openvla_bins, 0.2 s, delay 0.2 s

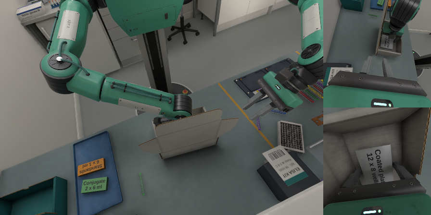R 94 118 722, 14 56 82, -23 -78 58, 99. L 280 13 532, -50 61 62, -24 -78 57, 32. Base. Camera 689, -14 -56 -81

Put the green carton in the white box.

112 114 105 128 129 130 229 128 128 128 128 128 128 74 128 128 128
